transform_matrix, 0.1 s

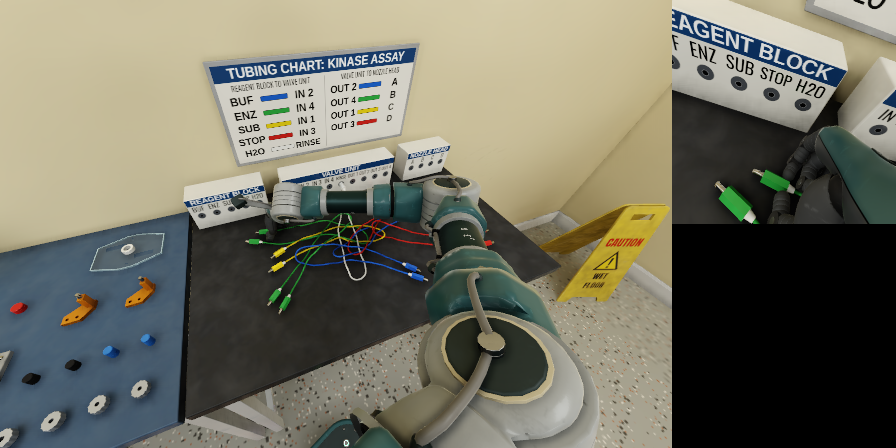R 605 -218 -4, 10 31 -95, 88 -48 -6, 3, tips 17 34 106, 18 61 107, 7 43 74, -10 40 66, -21 39 59. Base. Head -41 46. Camera 114 -57 538, 53 -45 -72, -65 -76 0
matrix: 0.471 0.877 0.098 0.605 0.824 -0.477 0.307 -0.218 0.316 -0.064 -0.947 -0.004; gripper: 0.003; thumb: 0.017 0.034 0.106; index: 0.018 0.061 0.107; middle: 0.007 0.043 0.074; ring: -0.010 0.040 0.066; little: -0.021 0.039 0.059
base: 0.000 0.000 0.000
head: -0.707 0.804

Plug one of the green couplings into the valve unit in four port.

matrix: 0.472 0.877 0.091 0.603 0.824 -0.475 0.308 -0.217 0.313 -0.070 -0.947 -0.007; gripper: 0.000; thumb: 0.018 0.039 0.103; index: 0.019 0.054 0.104; middle: 0.007 0.044 0.073; ring: -0.010 0.041 0.065; little: -0.022 0.039 0.059
